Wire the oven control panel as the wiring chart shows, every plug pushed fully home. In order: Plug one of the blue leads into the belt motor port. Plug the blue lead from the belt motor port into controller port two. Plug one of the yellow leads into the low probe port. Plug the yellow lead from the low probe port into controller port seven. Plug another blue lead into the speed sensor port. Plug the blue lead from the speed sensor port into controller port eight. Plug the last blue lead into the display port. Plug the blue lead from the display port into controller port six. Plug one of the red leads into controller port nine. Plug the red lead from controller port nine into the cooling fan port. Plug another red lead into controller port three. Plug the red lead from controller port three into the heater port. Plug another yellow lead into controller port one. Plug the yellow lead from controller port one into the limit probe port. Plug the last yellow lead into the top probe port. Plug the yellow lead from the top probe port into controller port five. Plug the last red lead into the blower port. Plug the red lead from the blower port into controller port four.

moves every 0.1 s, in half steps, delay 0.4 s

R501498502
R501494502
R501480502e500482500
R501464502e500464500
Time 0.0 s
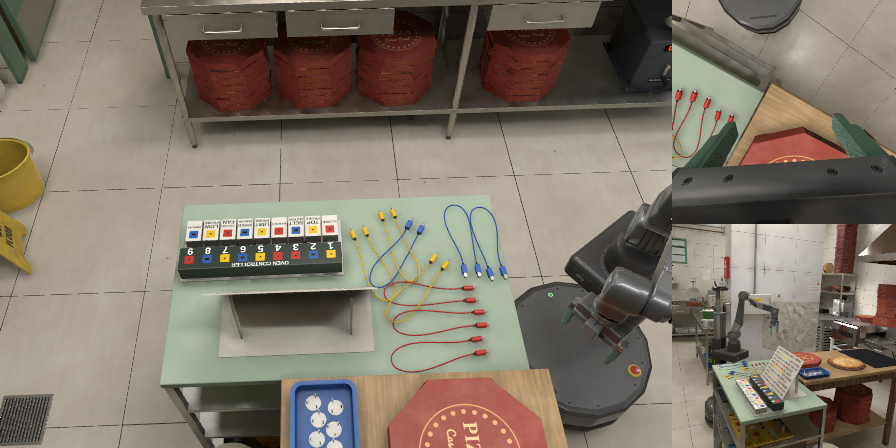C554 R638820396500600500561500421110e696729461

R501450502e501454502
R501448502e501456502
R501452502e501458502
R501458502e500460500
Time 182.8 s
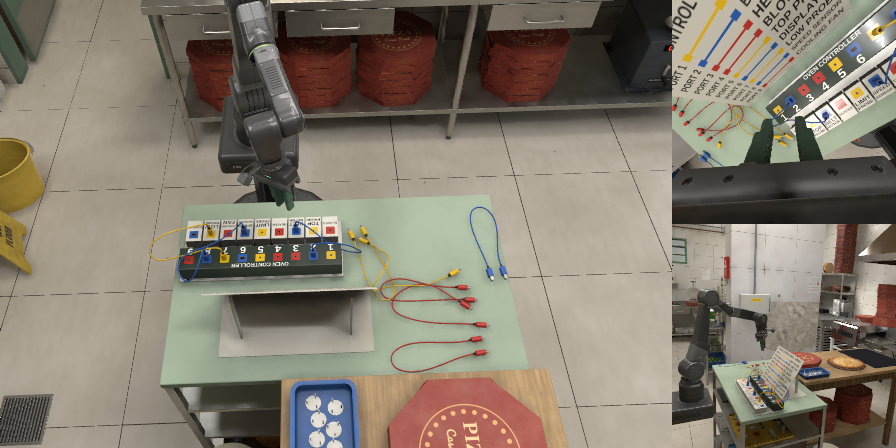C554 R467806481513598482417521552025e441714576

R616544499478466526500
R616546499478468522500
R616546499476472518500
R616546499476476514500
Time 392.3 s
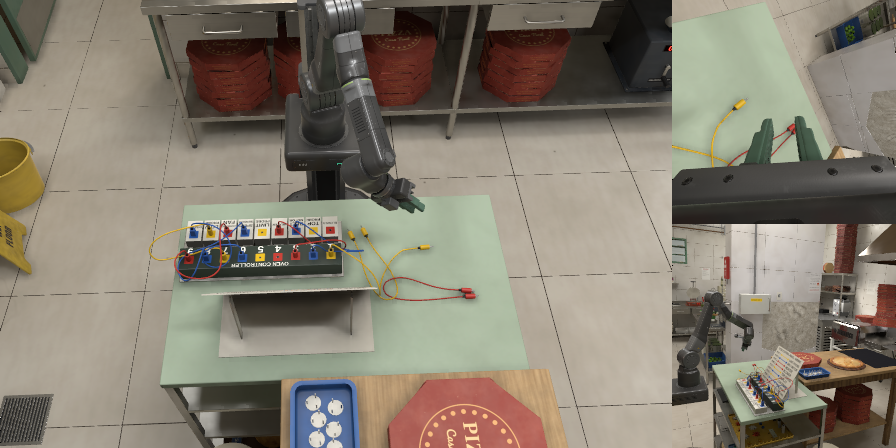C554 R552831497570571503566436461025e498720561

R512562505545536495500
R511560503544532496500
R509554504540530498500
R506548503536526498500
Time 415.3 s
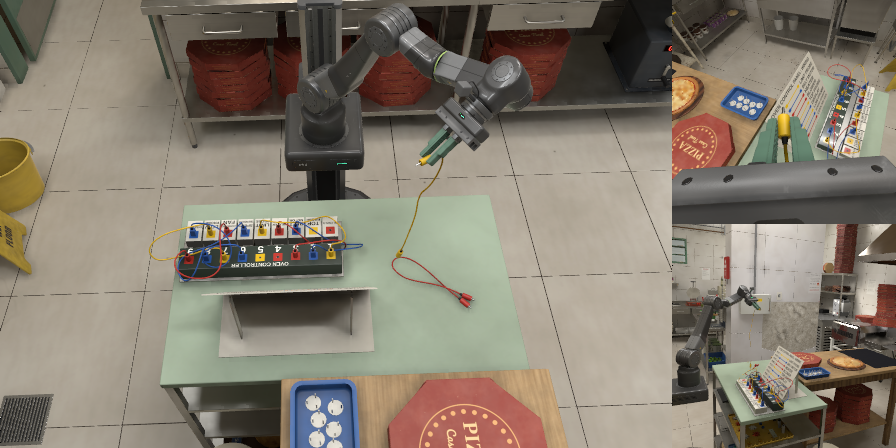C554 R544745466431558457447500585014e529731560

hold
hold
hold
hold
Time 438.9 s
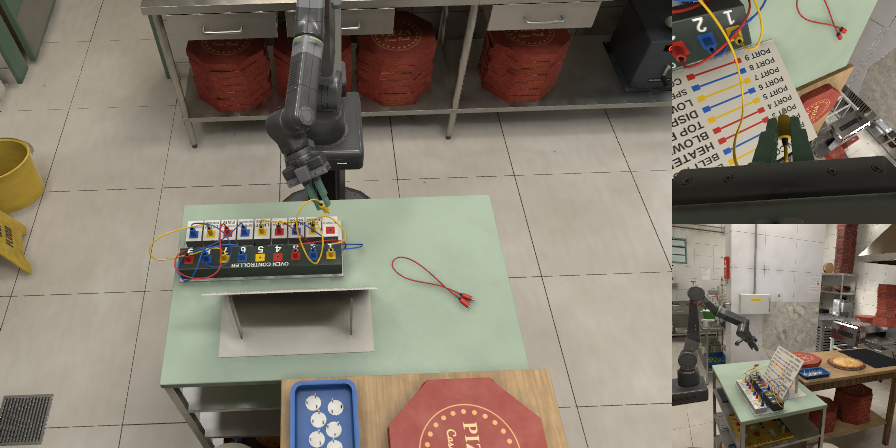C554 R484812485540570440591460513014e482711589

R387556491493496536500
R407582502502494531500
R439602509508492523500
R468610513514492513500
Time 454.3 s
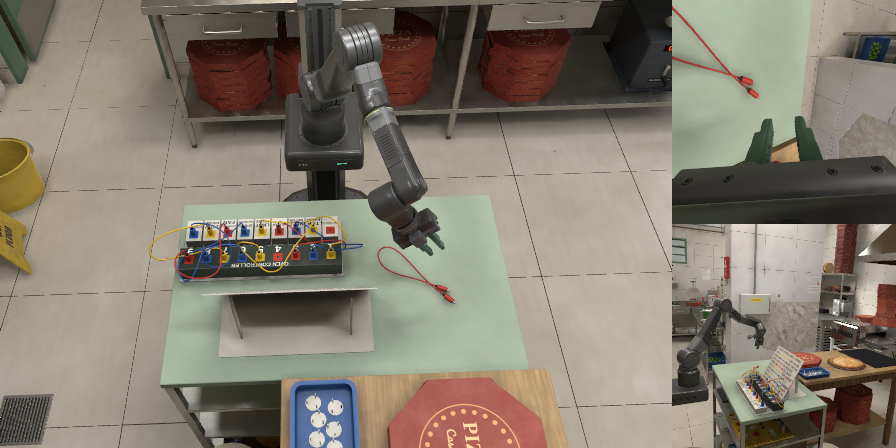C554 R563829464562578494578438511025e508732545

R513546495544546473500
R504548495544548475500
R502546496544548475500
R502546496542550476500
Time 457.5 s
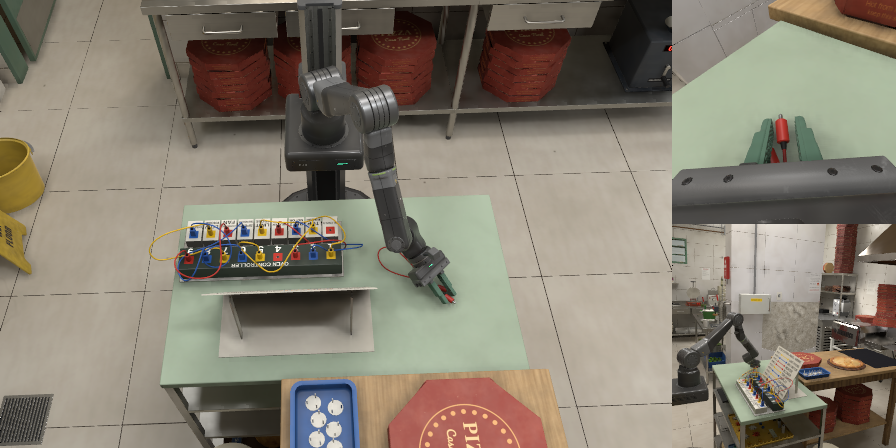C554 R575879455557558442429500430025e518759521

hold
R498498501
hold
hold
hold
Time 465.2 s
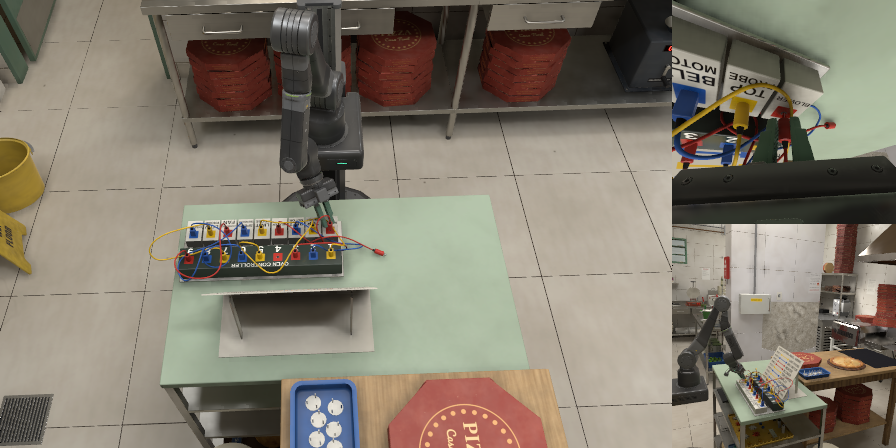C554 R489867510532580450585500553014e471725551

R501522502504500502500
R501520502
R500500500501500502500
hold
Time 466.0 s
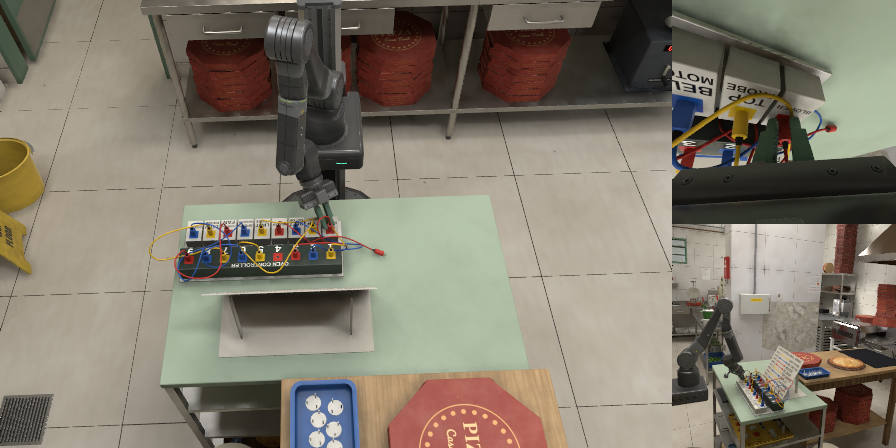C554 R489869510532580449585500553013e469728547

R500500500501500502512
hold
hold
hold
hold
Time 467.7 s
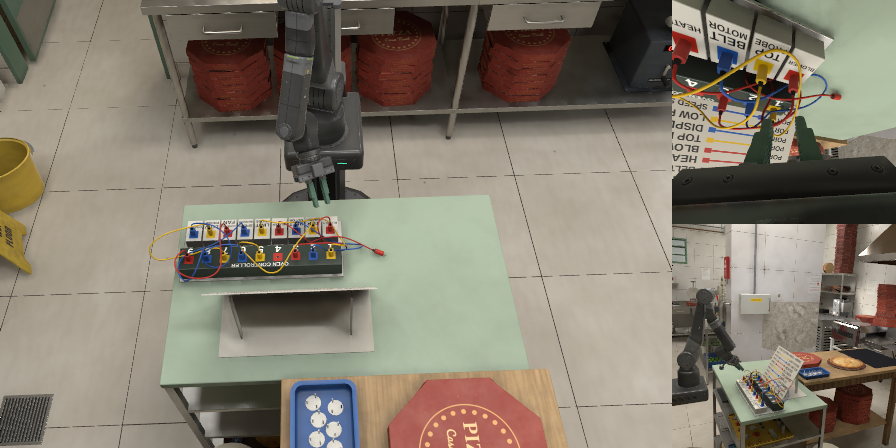C554 R485845515524571433588513545025e475714577

R542404460498518448500
R556420457506514446500
R571438455512510445500
R583454455521508444500
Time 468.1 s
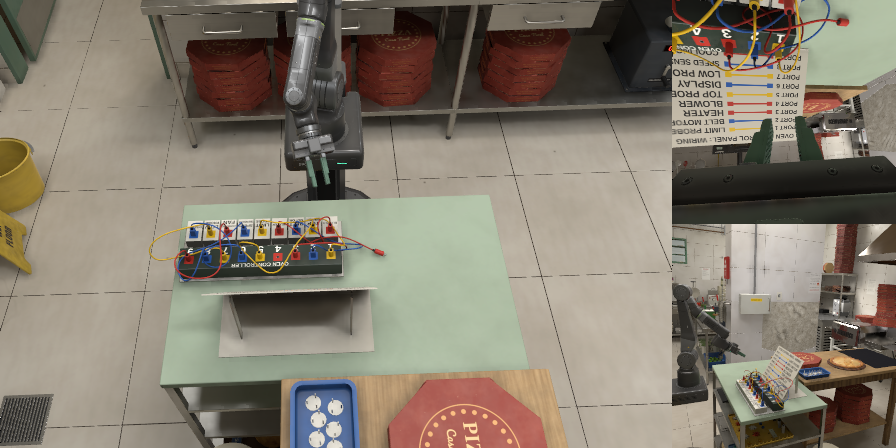C554 R486818510524555420596498527025e485710609

R591472458530508444500
R595490460537510444500
R594510463544512448500
R587530467549514452500
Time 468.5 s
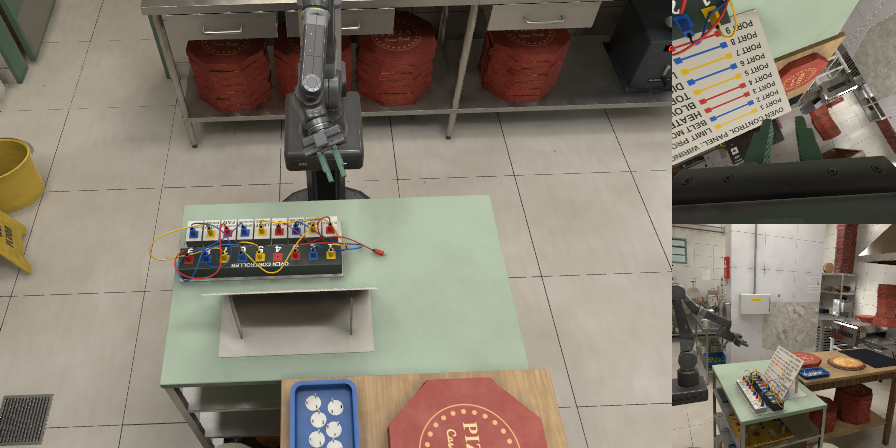C554 R499803501536547420590459516025e484711617

R575550474553518456500
R558566481556522461500
R541576491557526468500
R524582498558530472500
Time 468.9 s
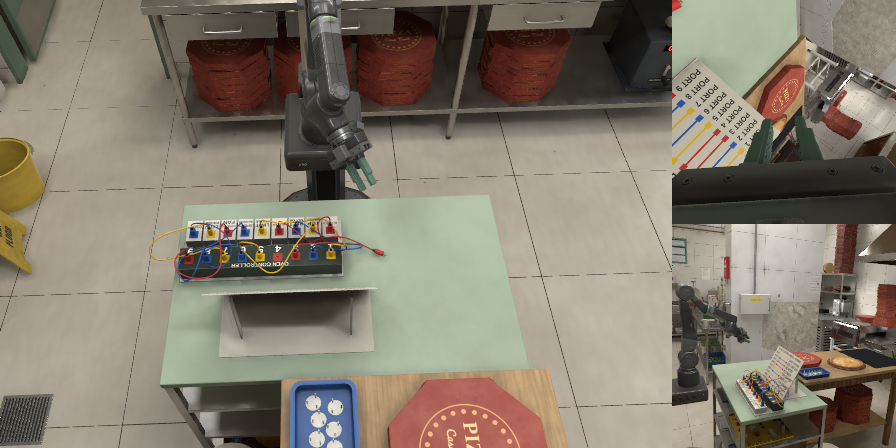C554 R519802492550552430567426492025e483710606

R509586504557534475500
R499586507556538477500
R494586510555540480500
R491586512555540483500
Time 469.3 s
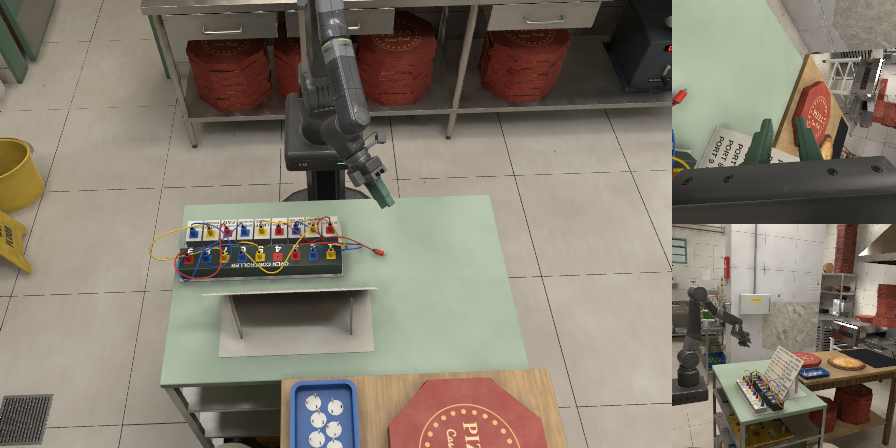C554 R530817488555563445540423451025e488712588

R487586514552540487500
R486580515549538489500
R485574513544536489500
R485570513541534491500
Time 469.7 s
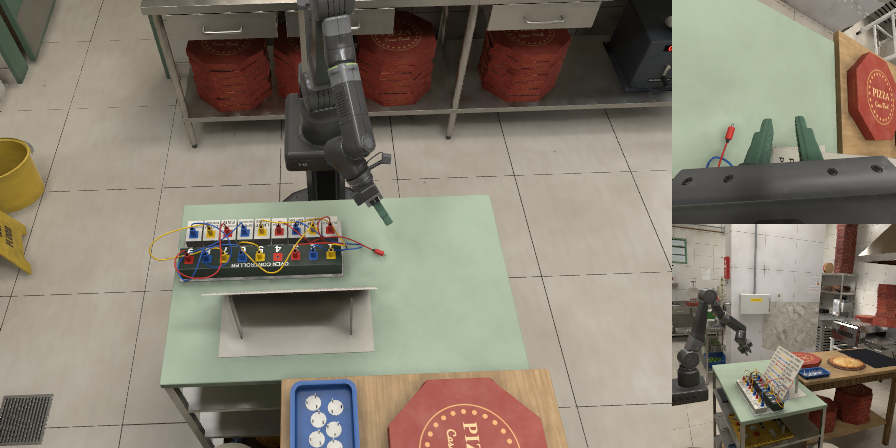C554 R531836490553575459509447416025e493716572

R486568512536530494500
R488562511529522498500
R490556510521512500500
R493542508513504502500
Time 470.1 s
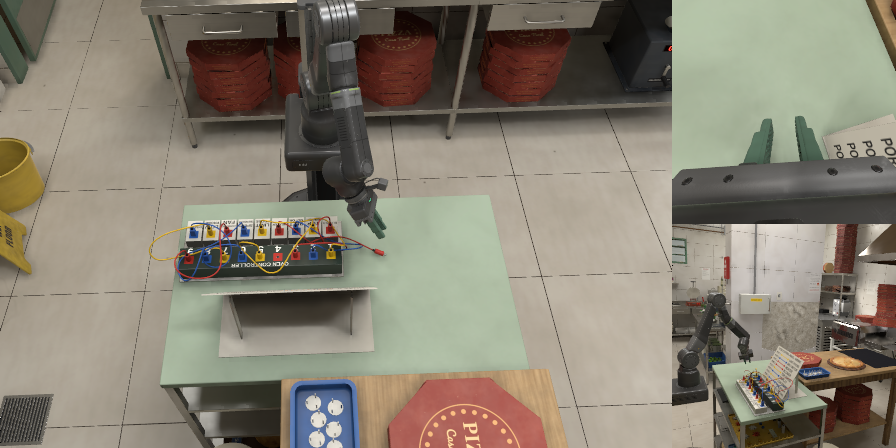C554 R528853492551582473480480404025e496722557

R496520505
hold
R499498503
hold
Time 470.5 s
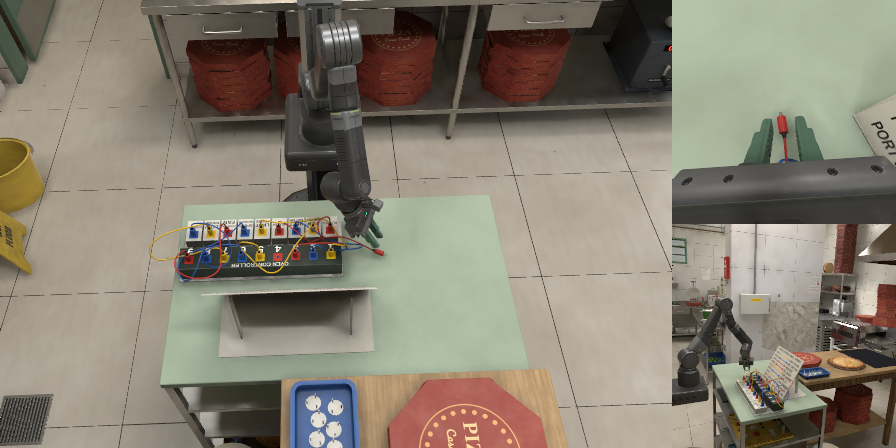C554 R525866494549585482467500406025e497729545

R501504502499498498500
R505514502497492495500
R510526501498488492500
R510534501498488492500
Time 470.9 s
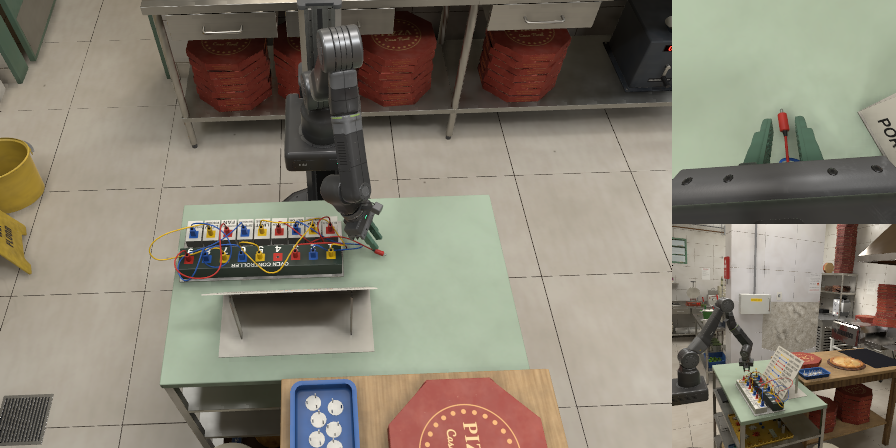C554 R525868495548586483467500406025e498731543

R505536502498490492500
R502532503
R502526503499498498500
R501516502
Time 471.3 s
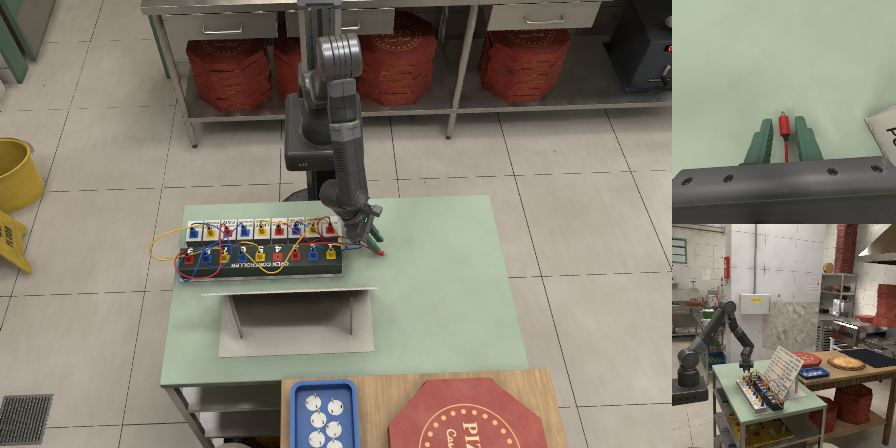C554 R527872494553584485473500404025e498734539

R499510503
hold
hold
R498498501500498500475
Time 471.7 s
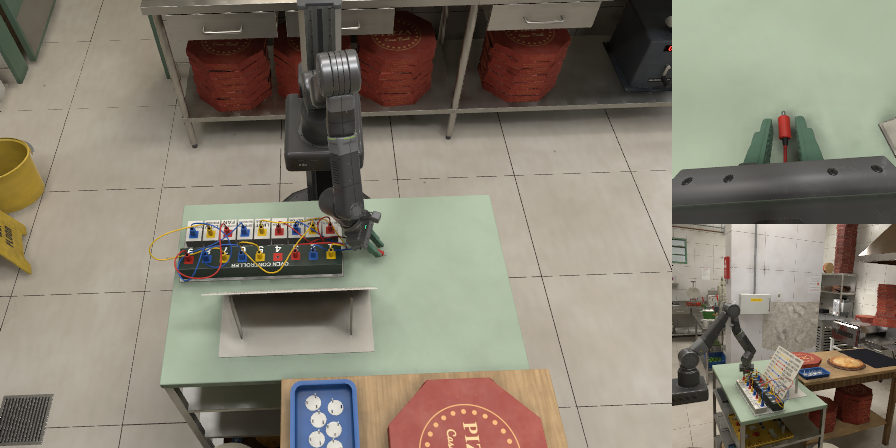C554 R528879495555582486476500403025e497740532

hold
hold
hold
hold
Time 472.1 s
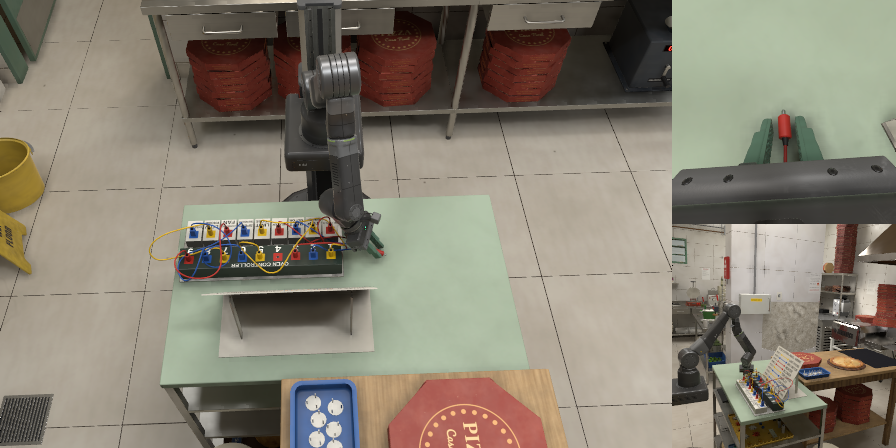C554 R527880495555582486476500403025e497741531

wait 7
R499476503496492500500
R500454504489482501500
R498440505484470504500
R498438504482460508500
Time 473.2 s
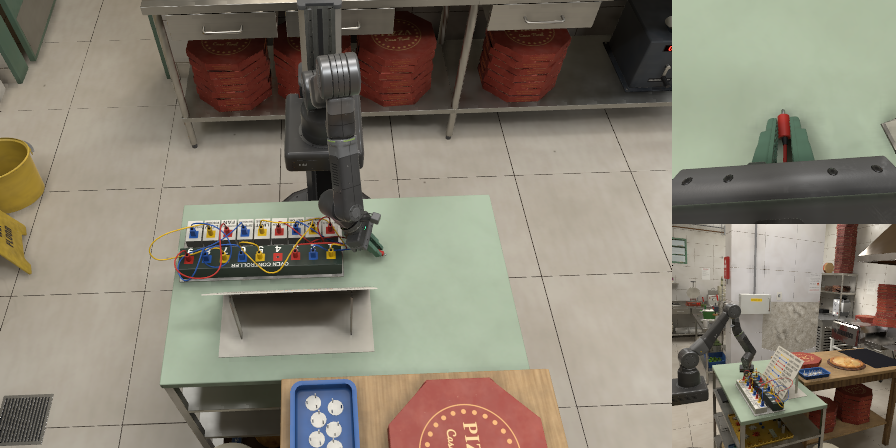C554 R527879494556582487477500403014e497741531

R497430502479450512500
R495424503477446513500
R490416503474444515500
R487410501471440518500
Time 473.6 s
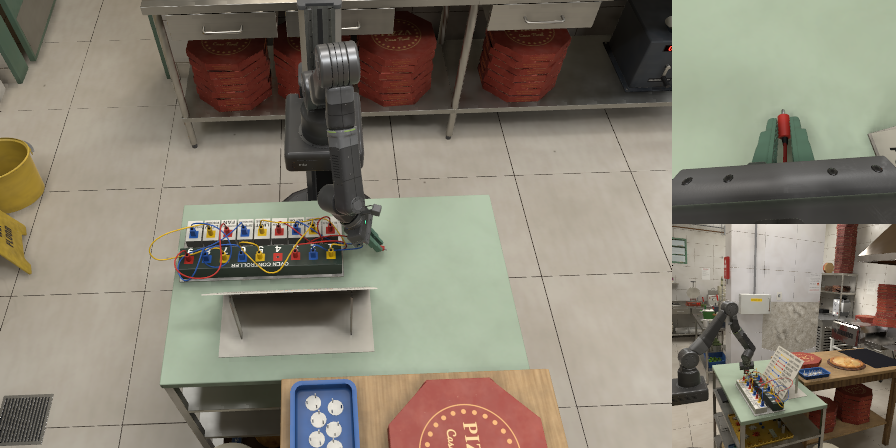C554 R527872495556582488489493401014e497736537

R479406500468440520500
R472404500465442520500
R460400498462444519500
R446398494461446520500
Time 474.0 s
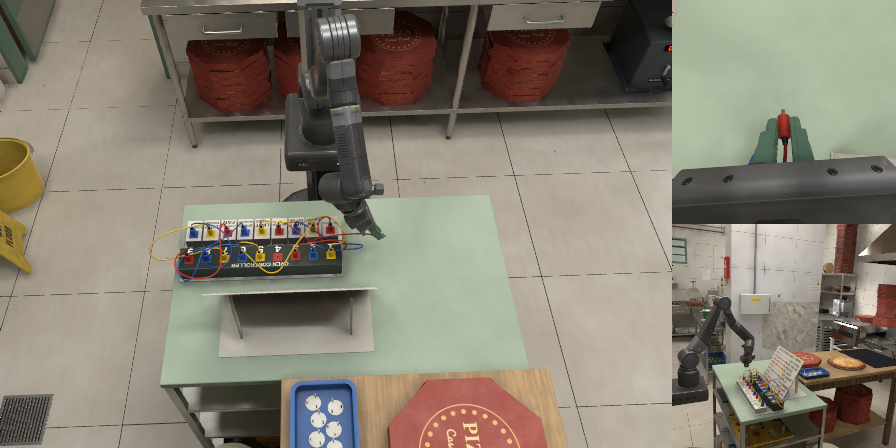C554 R526856495551586495529477407014e496726550

R428402490459450521500
R415410488458456519500
R399428484461462517500
R388450481466468517500
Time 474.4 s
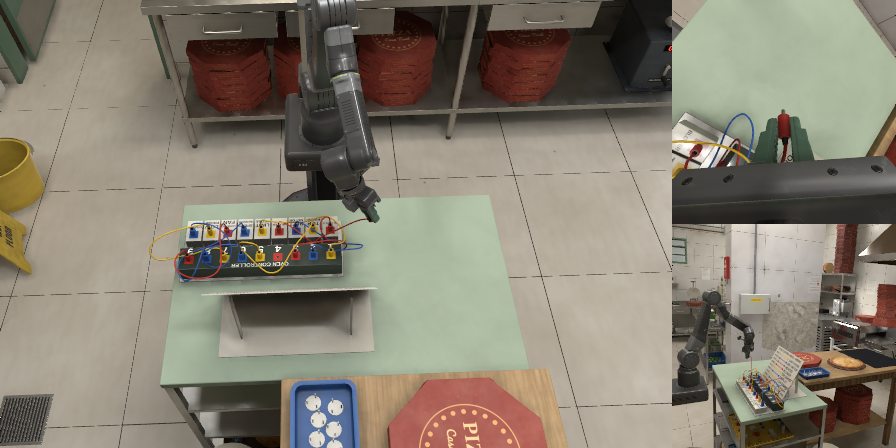C554 R520835495540591492569464437014e493717568

R381478476468472516500
R378500475469476515500
R379524477471478514500
R384544478473480513500
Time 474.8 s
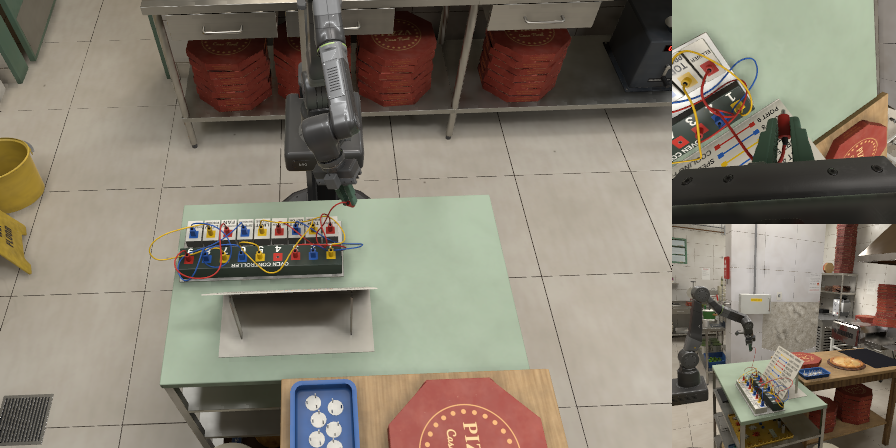C554 R502816492532592476589462476014e487712585

R398568482473480513500
R413584489475482512500
R435594495477484513500
R456596500478486515500
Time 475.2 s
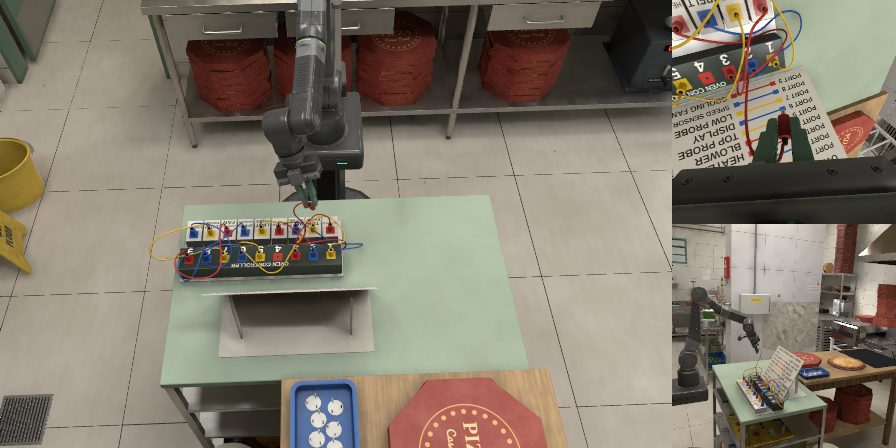C554 R476815487528588462595470502014e482712585

R473590501481490515500
R483582503486492515500
R490572503491492517500
R495564503493494516500
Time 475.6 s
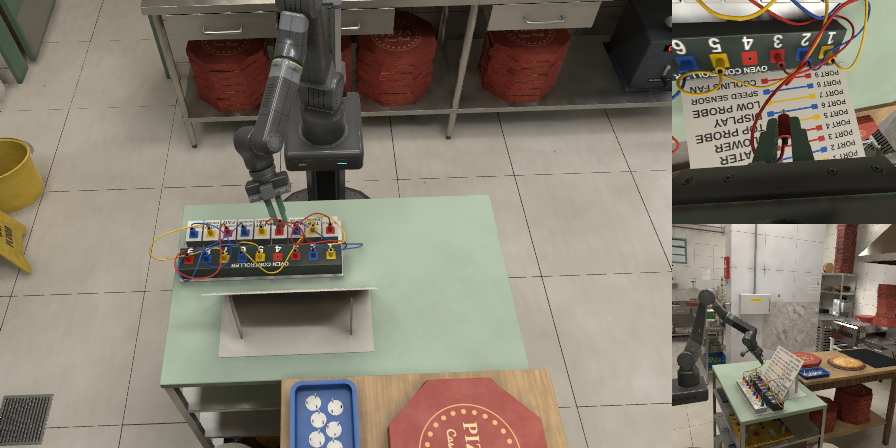C554 R457831485527582450596481520013e473716572

R498556504497496511500
R499546503501498506500
R499526503
hold
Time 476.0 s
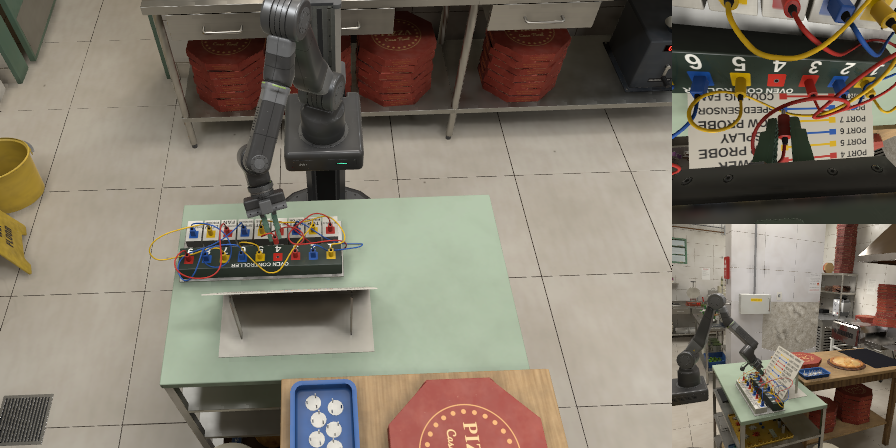C554 R453850485522579443596494528013e466722559

hold
hold
hold
hold
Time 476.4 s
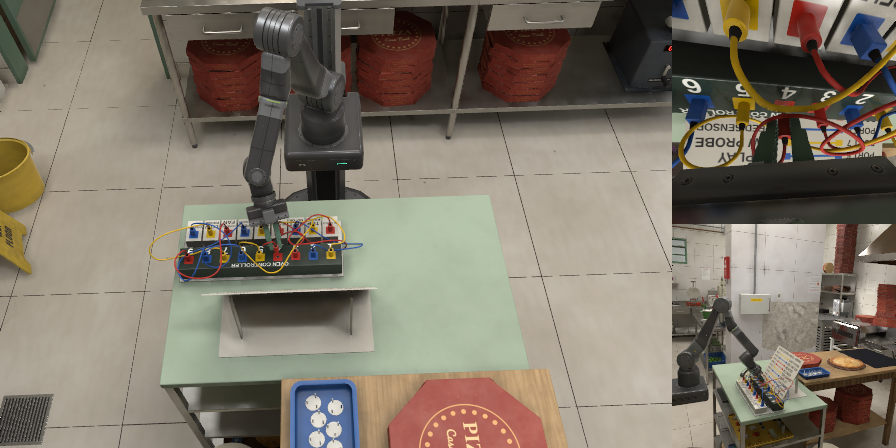C554 R452860485518580443595500530013e462727552

R503498501
R504498500
hold
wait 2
R502500499
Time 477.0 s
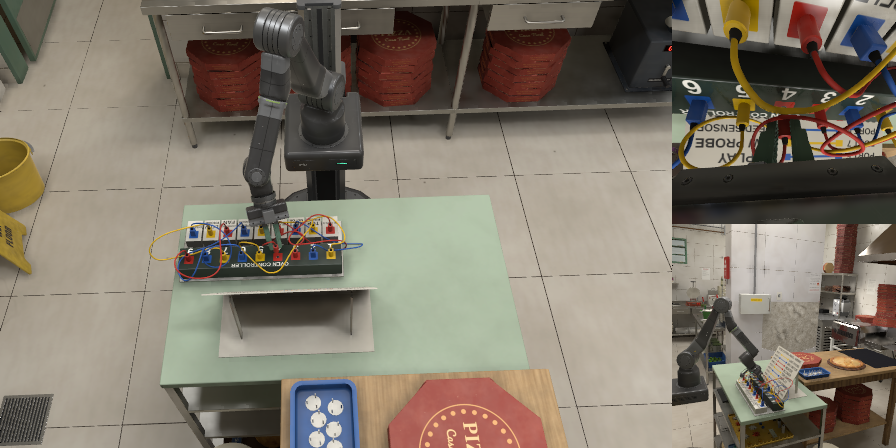C554 R452859485518580443595499530013e462727552

R502500496
R503502494
R504504495
R502506496
R502506499
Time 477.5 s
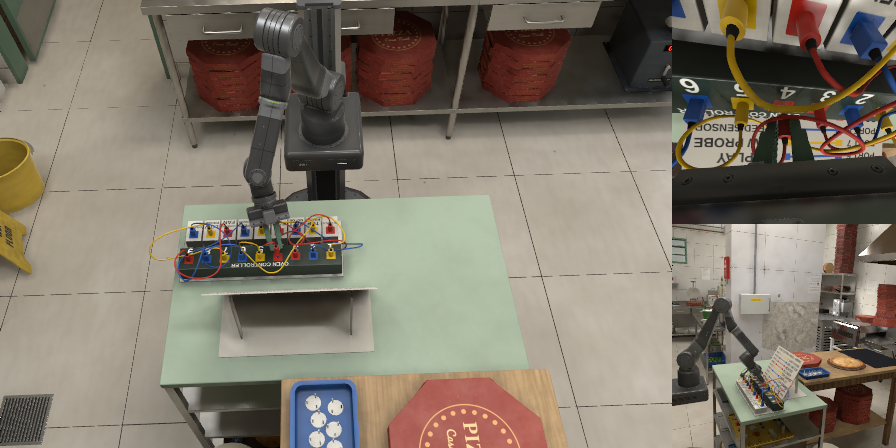C554 R453860484518580443595499530013e462727552

R501506502
R501508502
R501510502
R501512502
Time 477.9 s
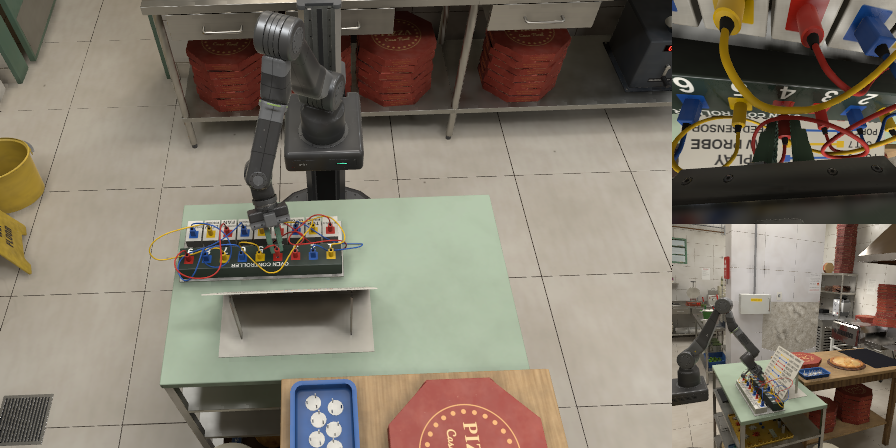C554 R453861483518580443595499530013e462728550

R501514502
R501516502501500502500
R503520501
R503522501
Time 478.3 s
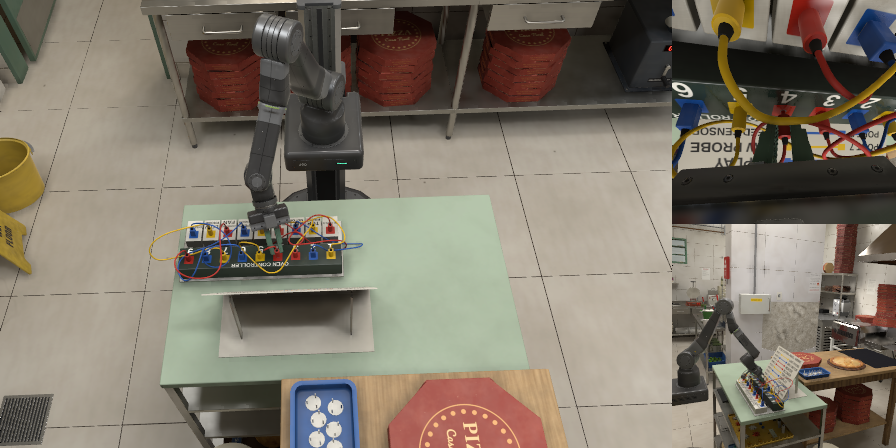C554 R453862483518580442595500530013e462729549

R501520502
R501500502
R501500502503500501500
hold
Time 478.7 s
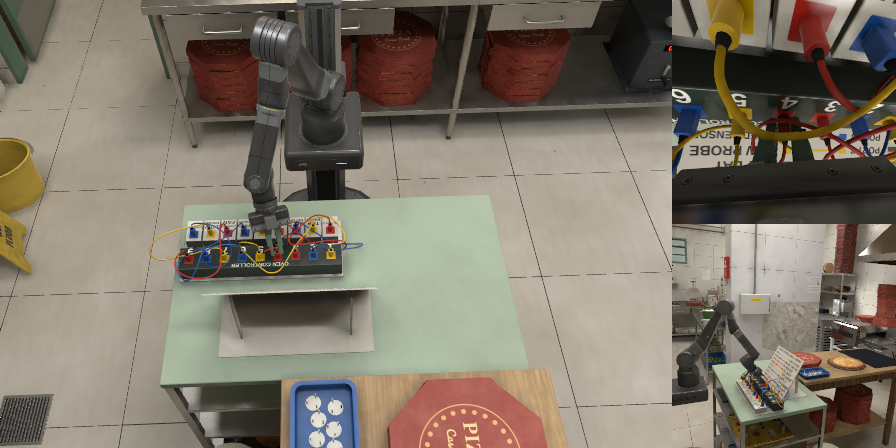C554 R453864483518579442595500530014e460730547

hold
hold
hold
R503500501503500501512
